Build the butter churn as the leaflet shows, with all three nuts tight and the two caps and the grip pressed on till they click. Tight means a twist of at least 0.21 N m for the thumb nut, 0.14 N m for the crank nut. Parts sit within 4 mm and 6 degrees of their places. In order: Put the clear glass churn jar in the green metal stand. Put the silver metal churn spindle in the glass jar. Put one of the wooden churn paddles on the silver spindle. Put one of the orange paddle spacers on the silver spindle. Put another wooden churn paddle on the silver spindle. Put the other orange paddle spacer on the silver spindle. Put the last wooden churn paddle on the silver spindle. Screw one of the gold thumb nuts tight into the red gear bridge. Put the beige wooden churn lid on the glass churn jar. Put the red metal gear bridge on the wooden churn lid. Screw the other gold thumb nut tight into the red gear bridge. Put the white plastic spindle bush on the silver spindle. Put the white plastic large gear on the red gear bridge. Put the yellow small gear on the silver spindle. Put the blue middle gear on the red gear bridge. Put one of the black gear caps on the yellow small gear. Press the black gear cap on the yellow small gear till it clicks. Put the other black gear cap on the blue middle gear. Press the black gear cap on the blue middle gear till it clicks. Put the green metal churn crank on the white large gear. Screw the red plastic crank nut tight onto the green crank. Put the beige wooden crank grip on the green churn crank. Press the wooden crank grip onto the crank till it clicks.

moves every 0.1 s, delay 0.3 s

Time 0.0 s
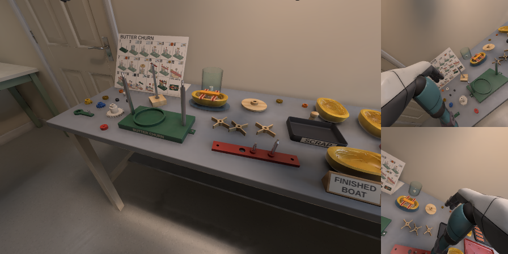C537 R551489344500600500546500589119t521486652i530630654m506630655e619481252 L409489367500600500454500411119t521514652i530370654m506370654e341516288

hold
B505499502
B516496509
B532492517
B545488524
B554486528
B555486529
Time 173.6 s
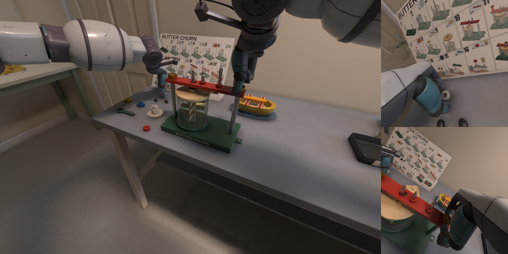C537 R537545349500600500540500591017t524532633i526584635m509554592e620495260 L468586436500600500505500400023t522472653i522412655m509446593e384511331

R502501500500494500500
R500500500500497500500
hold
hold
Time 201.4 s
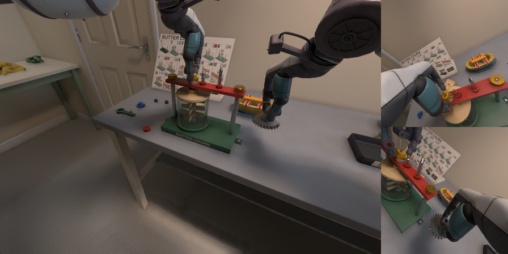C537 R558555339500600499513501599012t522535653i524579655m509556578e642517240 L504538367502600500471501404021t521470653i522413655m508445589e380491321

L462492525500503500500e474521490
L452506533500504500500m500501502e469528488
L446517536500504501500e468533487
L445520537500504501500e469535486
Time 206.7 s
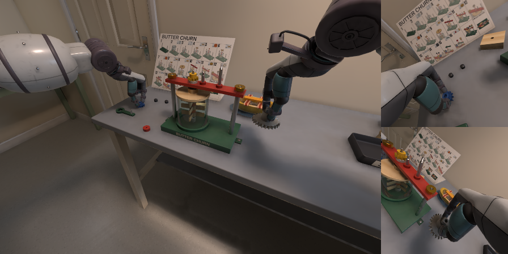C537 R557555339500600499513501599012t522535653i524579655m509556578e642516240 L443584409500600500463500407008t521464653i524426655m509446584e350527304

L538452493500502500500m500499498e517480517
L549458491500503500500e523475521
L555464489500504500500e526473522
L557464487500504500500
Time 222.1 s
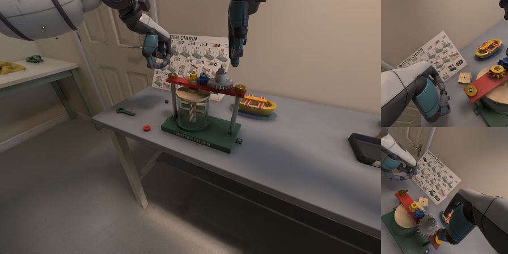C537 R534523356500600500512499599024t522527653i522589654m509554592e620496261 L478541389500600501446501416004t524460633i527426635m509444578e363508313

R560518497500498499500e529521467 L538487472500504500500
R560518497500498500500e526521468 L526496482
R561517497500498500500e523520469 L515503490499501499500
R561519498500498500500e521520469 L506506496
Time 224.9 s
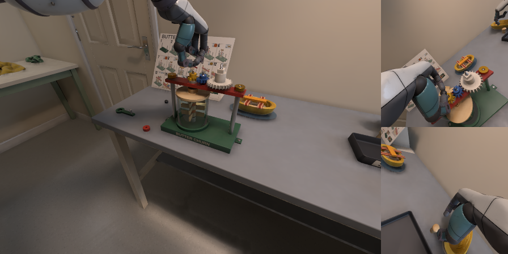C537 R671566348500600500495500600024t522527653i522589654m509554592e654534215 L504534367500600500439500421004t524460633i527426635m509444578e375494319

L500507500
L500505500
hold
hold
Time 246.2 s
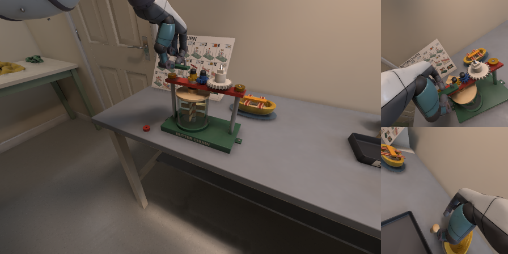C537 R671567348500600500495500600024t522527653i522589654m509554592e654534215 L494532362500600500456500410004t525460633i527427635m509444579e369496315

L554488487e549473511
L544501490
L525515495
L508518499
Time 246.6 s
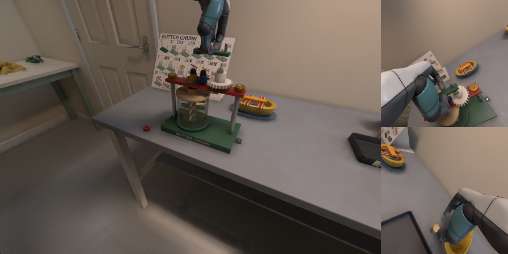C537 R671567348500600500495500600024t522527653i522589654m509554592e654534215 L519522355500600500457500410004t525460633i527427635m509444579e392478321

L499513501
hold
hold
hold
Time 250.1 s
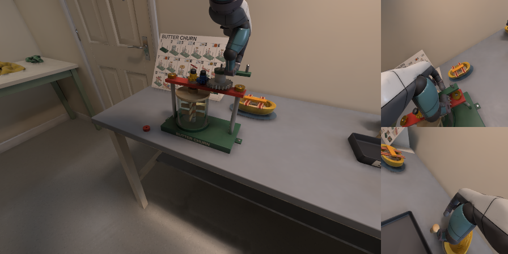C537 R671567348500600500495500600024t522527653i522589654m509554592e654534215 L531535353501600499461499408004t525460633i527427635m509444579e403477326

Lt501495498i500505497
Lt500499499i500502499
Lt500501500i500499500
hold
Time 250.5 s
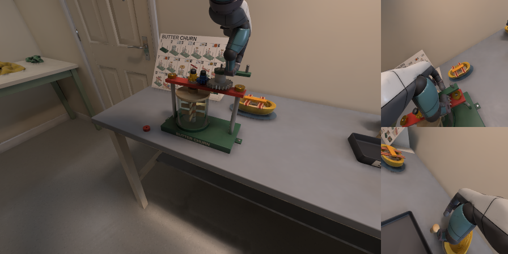C537 R671567348500600500495500600024t522527653i522589654m509554592e654534215 L531535353501600499461499408004t525460633i527427635m509444579e403477326

Lt500501500i500499500
Lt500501500i500499500
Lt500504500i500495500m500501503
Lt500507501i499492500m500500507
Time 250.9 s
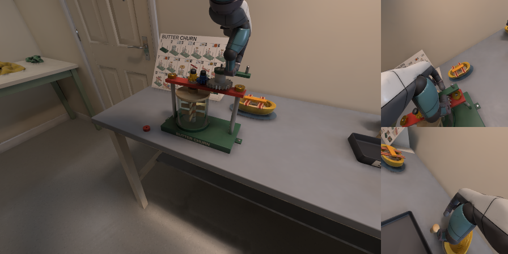C537 R671567348500600500495500600024t522527653i522589654m509554592e654534215 L531535353501600499461499408006t524461633i527425636m509444579e403477326

Lt500509500i498490499m500500507
Lt500508501i498491499m500500507
Lt500504500m500501506
Lm500501506
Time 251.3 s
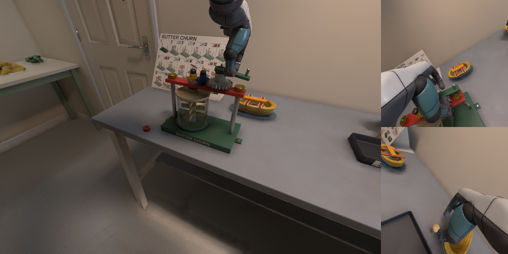C537 R671567348500600500495500600024t522527653i522589654m509554592e654534215 L531535353501600499461499408014t524466634i526419636m509444583e403477326

L500497500t500500499
L500488500
L496478500500501500500
L482474502500503500500
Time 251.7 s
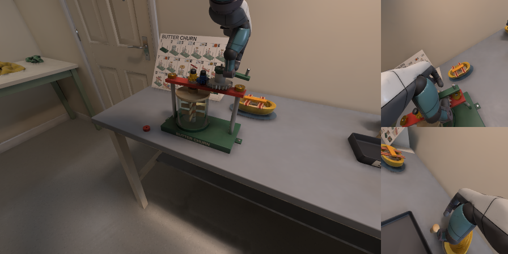C537 R671567348500600500495500600024t522527653i522589654m509554592e654534215 L531535353501600499461499408023t524472634i525412635m509445591e403477326

L465479504500504500500e464512490
L449495508500506500500e450527489
L440509509500508500500e442538486
L437515510500508500500e441543482
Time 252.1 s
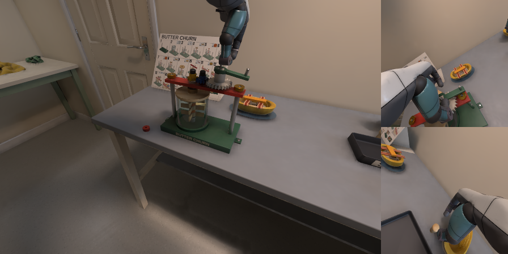C537 R671567348500600500495500600024t522527653i522589654m509554592e653534215 L526527354501600499458500409023t524471633i525412635m509445592e399476324

L438515509500508501500e444545479
L439516508500508501500e449547477
L439517509499508501500e453547474
L440521509499507501500e457548472
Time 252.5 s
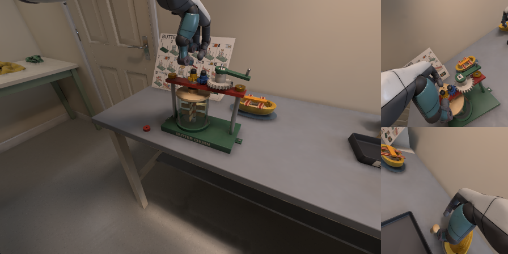C537 R671567348500600500495500600024t522527653i522589654m509554592e654534215 L502529358501600500449501414023t524472633i525412635m509445592e376490318

L443527509500507501500e463550472
L450536507500507501500
L458545506499505501500
L471554505500504501500
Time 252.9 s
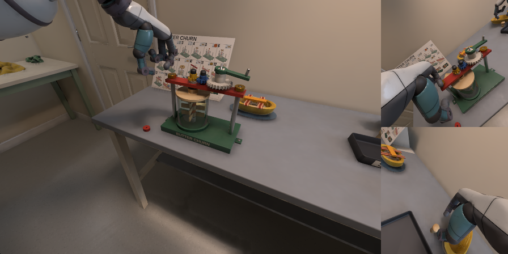C537 R671567348500600500495500600024t522527653i522589654m509554592e654534215 L476537362501600500439500421023t524472633i525412635m509445592e355511307

L482558503
L492555501
L498548500
L500536500500500500500
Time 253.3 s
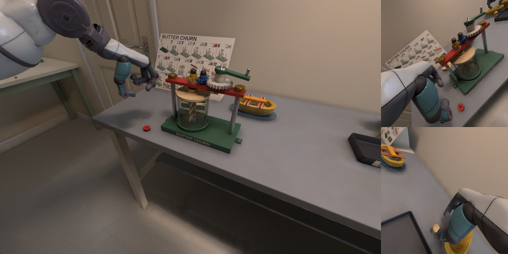C537 R671566348500600500495500600024t522527653i522589654m509554592e654534215 L460557364500600500433500426023t524472633i525412635m509445592e344530295

L500523500
L500510500
hold
hold
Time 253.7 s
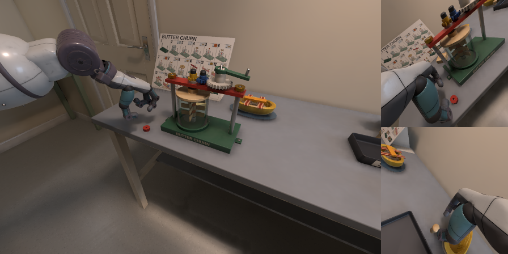C537 R671567348500600500495500600024t522527653i522589654m509554592e654534215 L459576364500600500433500426023t524472633i525412635m509445592e340538291

L500500500
hold
R500502500t500501500 L500503500
R500510498t500502500i500499500 L502511499
R500520497t500507499i500494499m500500498 L503520498
R501528498t499500500i499500500m500501500 L502527498
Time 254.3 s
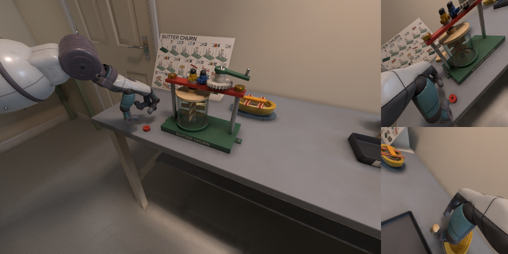C537 R671567348500600500495500600024t522527653i522589654m509554592e654534215 L459577364500600500433500426023t524472633i525412635m509445592e340538290

R500529500t500504500i500496500m500500499 L501529499
R499524500t500497501i500502501m500500502 L500524500
R499515500 L500516500
R500507499 L500507500
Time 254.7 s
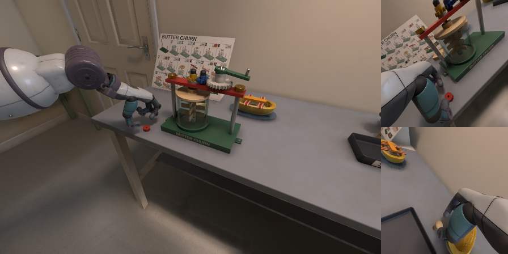C537 R671574348500600500495500600018t522531652i522586654m509554591e654537213 L459585363500600500433500426023t524472633i525412635m509445592e340539290

Rt500498500
Li500500501
hold
Lt500498500i500501501
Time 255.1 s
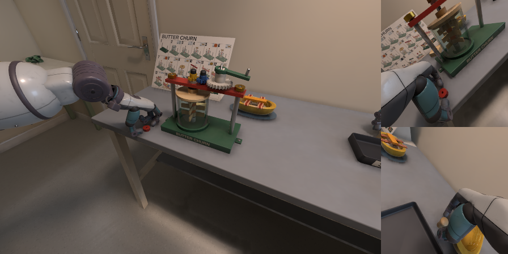C537 R671581347500600500495500600021t521529653i523588655m509554593e655540212 L460592363500600500433500426023t524472633i525412634m509445592e340540289

Lt500495500i500504501
hold
Li501505500
Li501505500
Lt500499500i501505500
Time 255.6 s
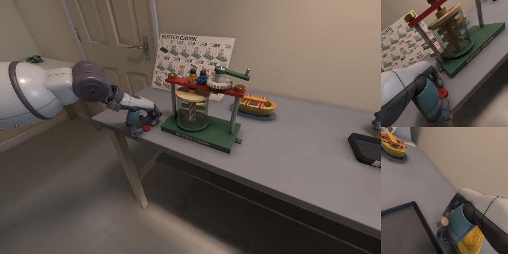C537 R671581347500600500495500600023t521528653i523588655m509554593e655540212 L460592364501600500433500426020t524470633i525413635m509445592e340540289

Lt500498500i500504500
Lt500497500i500504501
Lt500497500i500504501
Lt500500499i500501500
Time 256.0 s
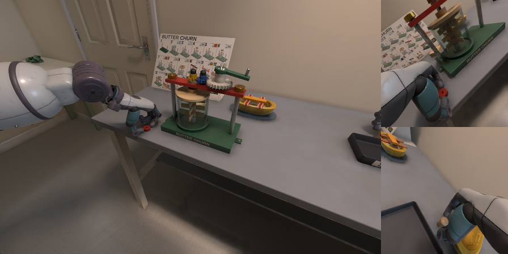C537 R671581347500600500495500600023t521528653i523588655m509554593e655540212 L460592363500600500433500426014t524466633i526419635m509445592e340540289

Lt500498498i500503498m500500497
Lt500495497i501505497m500501496
Lm500500496
Lt500494498i501506498m500500496
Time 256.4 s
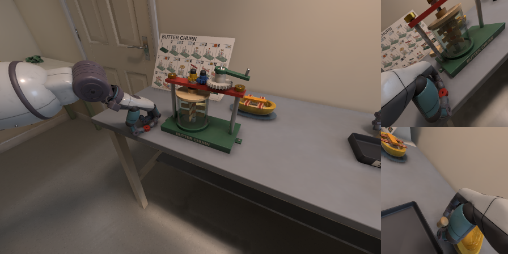C537 R671581347500600500495500600023t521528653i523588655m509554593e655540212 L460592364500600500433500426011t524465633i526422635m509445592e340540290

Lt500494499m500500496
Lm500500496
Lm500500496
L500498500
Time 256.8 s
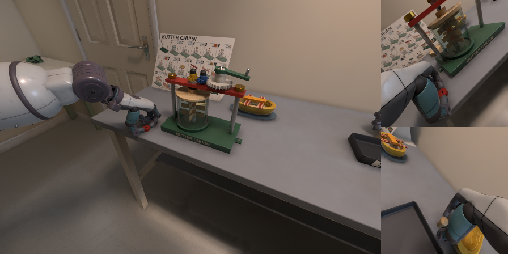C537 R671581347500600500495500600023t521528653i523588655m509554593e655540212 L460592363500600500433500426010t524464632i526422634m509446587e340540289

L500488500m500500496
L500475500
R500500500 L500460500
L501449500m500499498
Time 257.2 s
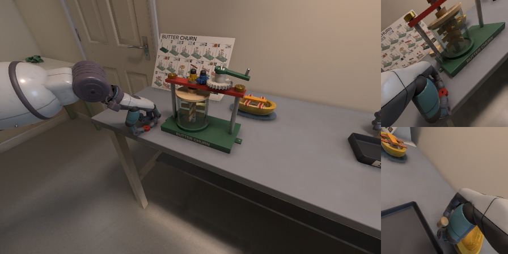C537 R671581347500600500495500600023t521528653i523588655m509554593e655540212 L460592363500600500433500426010t524464633i526422635m509446582e340540289

L505442498
L510440496500499500500
L518441493499497500500
L527445490499495500500e517465524
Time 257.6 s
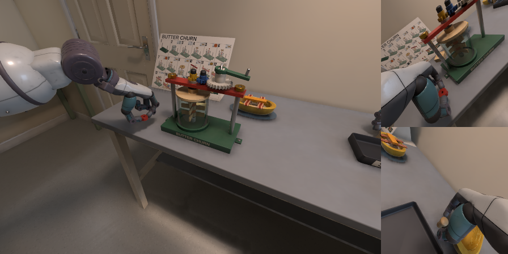C537 R671581347500600500495500600023t521528653i523588655m509554593e655540212 L460576364500600500433501426010t524463633i526422635m509445579e340538291

L538453486500493500500
L547463483500491500500
L552468484500490500500
L555471487500490500500
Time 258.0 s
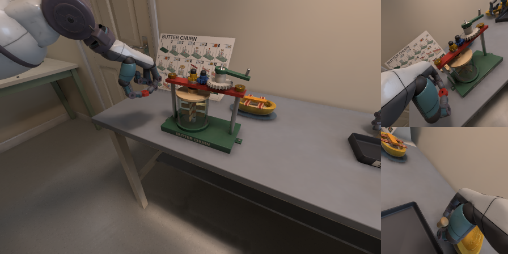C537 R671581347500600500495500600023t521528653i523588655m509554593e655540212 L467551361501600500436500423010t524463633i526422635m509445578e346526298

L557473492500491500500
L557472498500491500500e554448526
L557472503500490500500e557452523
L555475507501490499500e558457518
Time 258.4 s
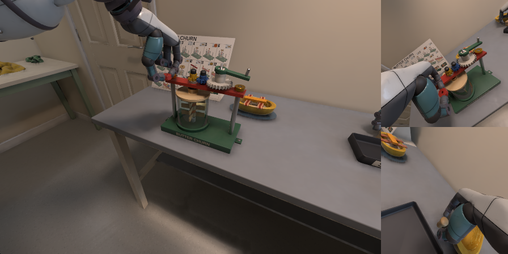C537 R671581347500600500495500600023t521528653i523588655m509554593e655540212 L488537354500600500448500415010t524463633i526422635m509445578e361504311

L550480507501492499500e553464513
L541489506501494499500e544475510
L524502504500496499500e526489507
L508513502e509501505
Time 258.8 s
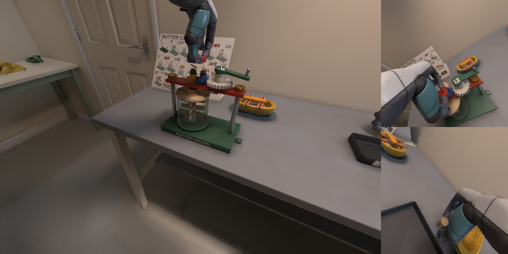C537 R671581347500600500495500600023t521528653i523588655m509554593e655540212 L512526354500600499461499408010t524463633i526422635m509445578e385483320

L499511501
L498504500501500500500
L499500500501500500500
hold
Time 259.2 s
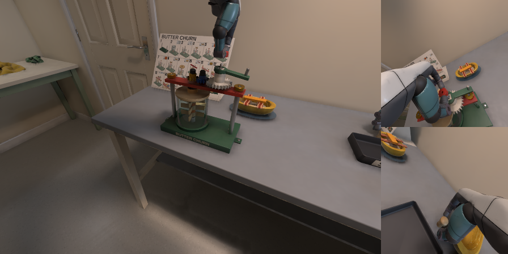C537 R671581347500600500495500600023t521528653i523588655m509554593e654540212 L524526356500600499467499406010t524463633i526422635m509445578e397476323

L500500500
hold
L500502500501500500500
L500505501503500501500
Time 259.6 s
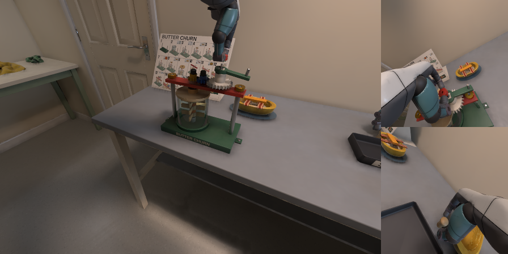C537 R671581347500600500495500600023t521528653i523588655m509554593e655540212 L523527356500600500467500406010t524463633i526422635m509445578e397477324

L501507501503500501500
L501508501
L500509500
L499509500
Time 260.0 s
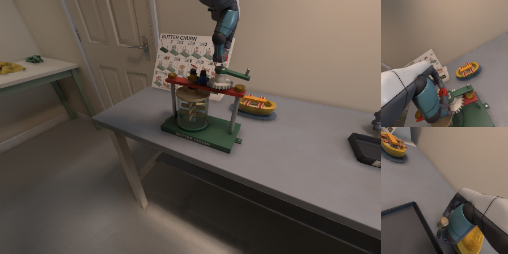C537 R671581347500600500495500600023t521528653i523588655m509554593e655540212 L523528356500600502467502406010t524463633i526422635m509445578e397477323

L499506500
hold
hold
Lt501497499i501505498
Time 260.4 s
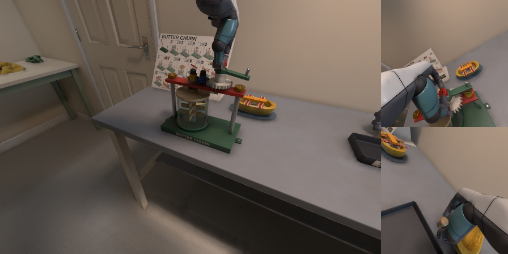C537 R671581347500600500495500600023t521528653i523588655m509554593e655540212 L523531356499600503467503406010t524463633i526422635m509445578e397478324

Lt500499500i500502500
Lt500501500i500499500
hold
Lt500501500i500499500
Lt500501500i500499500
Lt500502500i500498500
Lt500502500
L499500502
L492499506498500500500t500499500i500499500m500501506
L485499507497500499500t500499500m500501507
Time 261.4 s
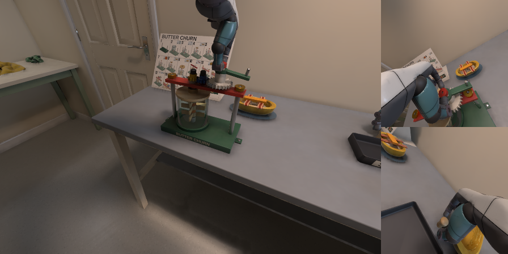C537 R671581347500600500495500600023t521528653i523588655m509554593e655540212 L523532356499600503467503406014t524466633i526419635m509445578e397478324

L482499498497500499500m500500507
L490499486m500500506e489505497
L516499480500500500500m500500506e514492503
L538499485m500500505e535483508
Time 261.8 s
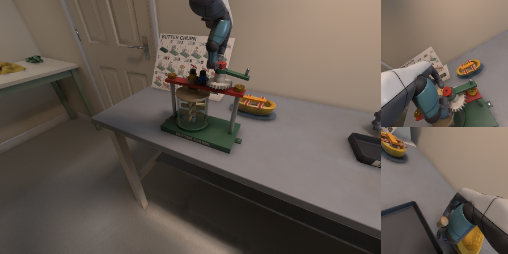C537 R671581347500600500495500600023t521528653i523588655m509554593e654540212 L519532358500600501467500406014t524466633i526418635m509446584e394479323

L539500501e535486509
L519501516i501508497e516499507
L483500524i500502499m500500501e485511500
L458501518e464518493
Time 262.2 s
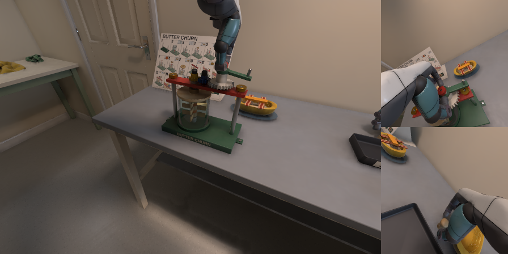C537 R671581347500600500495500600023t521528653i523588655m509554593e655540212 L527531352500600500467500406016t524466633i525414636m509446591e398477324

L461500499i500499501e466513490
L482503485t494496499e484504493
L519501478e515489501
L541500483e536482508
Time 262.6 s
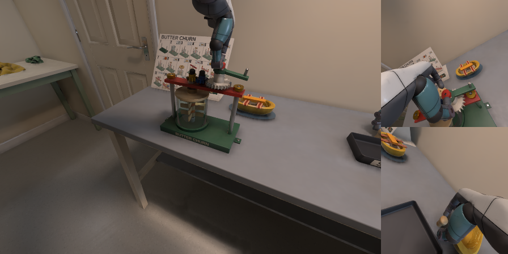C537 R671581347500600500495500600023t521528653i523588655m509554593e655540213 L519531360500600500467500406016t527468634i526418635m509446592e396480325

L540500499e535487510
L519501516i501508497
L482500524
L458500518i500501500
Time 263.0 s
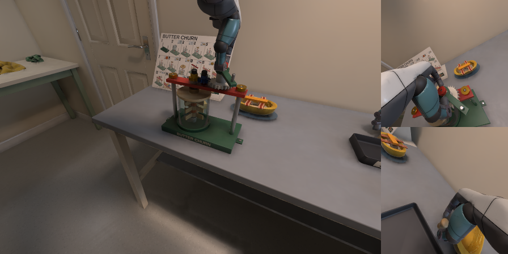C537 R671581347500600500495500600023t521528653i523588655m509554593e655540212 L527532352500600500467500406016t524466634i525414636m509446592e398478324

L461500499e466515491
L483502484t495494498i500499501
L519502477t499498499
L542500482
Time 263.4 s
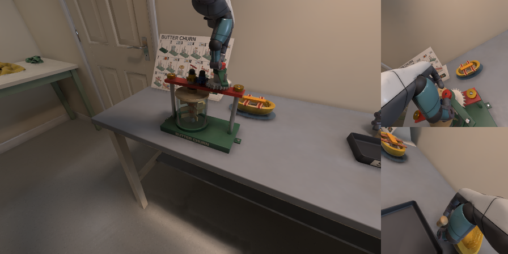C537 R671581347500600500495500600023t521528653i523588655m509554593e655541213 L519531360500600500467500406017t526469634i526418635m509446592e396479324

L538500501t501500500e534488510
L516500517t501501500i501507497e516501508
L481500525i500502499e484513500
L459500518e464518493
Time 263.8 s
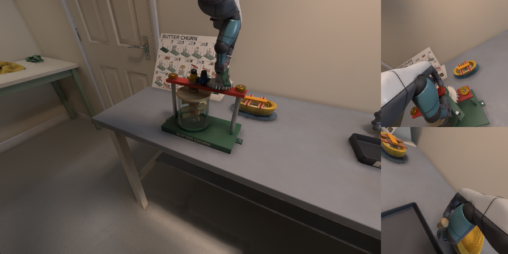C537 R671581347500600500495500600023t521528653i523588655m509554593e655540212 L527532352500600500467500406015t523465633i525414636m509446592e398477324

L462501498t496498500
L482503485
L518502478
L541499483e536482508
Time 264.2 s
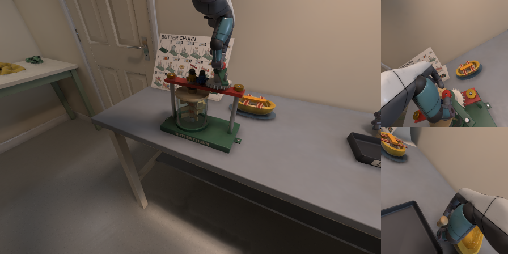C537 R671581347500600500495500600023t521528653i523588655m509554593e654541213 L520531360500600500467500406017t527468634i526418635m509446592e396480325

L538499500e534489510
L517501516
L481500524
L459500518
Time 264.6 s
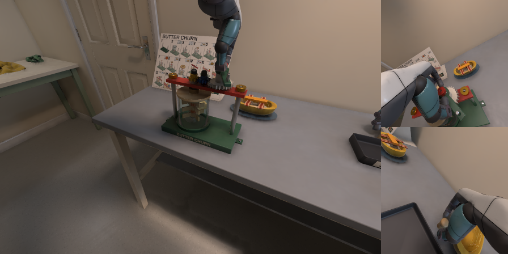C537 R671581347500600500495500600023t521528653i523588655m509554593e655540212 L527532352500600500467500406016t524466633i525415636m509446592e398477324

L462500499e465515491
L483502485t494495498
L518502478t499499499
L541500482
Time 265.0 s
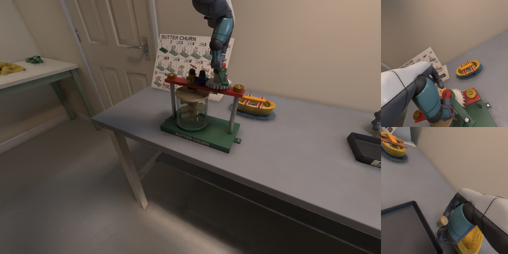C537 R671581347500600500495500600023t521528653i523588655m509554593e655541213 L520531360500600500467500406017t526468634i526418635m509446592e396479325

L538499500e534488510
L516500516i501506498
L481501525
L459501518
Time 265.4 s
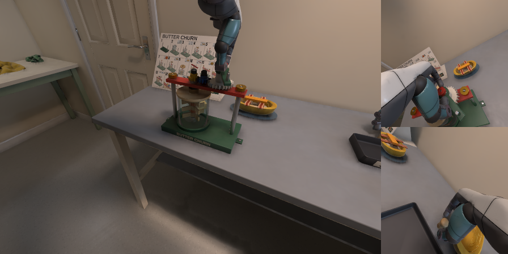C537 R671581347500600500495500600023t521528653i523588655m509554593e655540212 L527532352500600500467500406016t524466633i525415636m509446592e398477323

L462500499t496498500i500499500e466515491
L482502484t494495499
L518502477
L541500482
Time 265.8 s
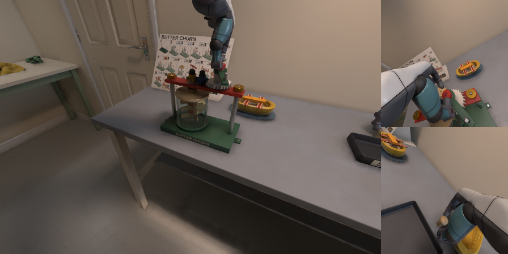C537 R671581347500600500495500600023t521528653i523588655m509554593e654541213 L520531360500600500467500406017t527469634i526418635m509446592e396479325

L538499500e534488510
L517500517i501507499e516501508
L481501525i500502500e485513501
L459501518t501500500e464518493
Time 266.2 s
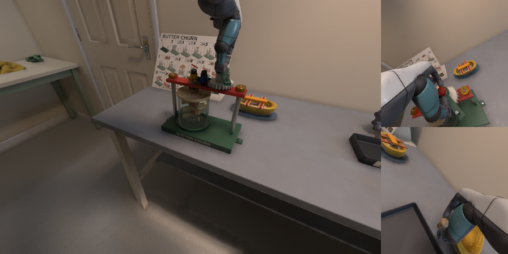C537 R671581347500600500495500600023t521528653i523588655m509554593e655540212 L527531352500600500467500406016t524466633i525414636m509446592e398477323

L462500499t496499500e465513490
L482503484t493495498e482505493
L518501477t498499499e514489501
L540500483e536482508
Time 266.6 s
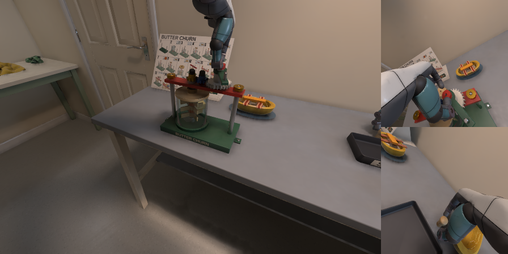C537 R671581347500600500495500600023t521528653i523588655m509554593e654540213 L520531360500600500467500406017t527468634i526418635m509446592e396479325

L538500501t501500500
L519501516i501507498
L483500523
L460500520i500501500e465519494
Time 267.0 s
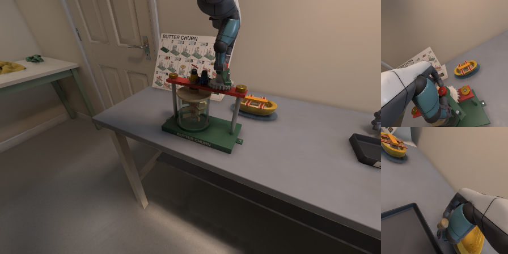C537 R671581347500600500495500600023t521528653i523588655m509554593e655540212 L527532353500600500467500406016t523466633i525414636m509446592e398478324

L466501512i500499500
L479502508t486501500i500499500
hold
Lt479501499
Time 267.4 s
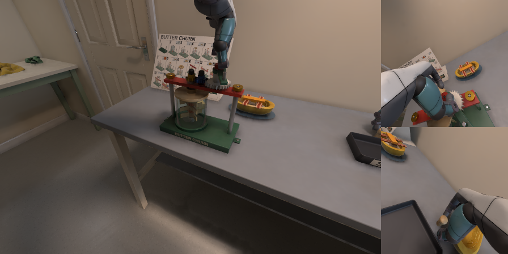C537 R671582348500600500495500600023t521528653i523588655m509554593e654540213 L522531360500600500467500406014t544466633i526418635m509446592e396479325

L484503504t475501498
L481503492t472500498
L482503481t469500497
L506500479t475497496
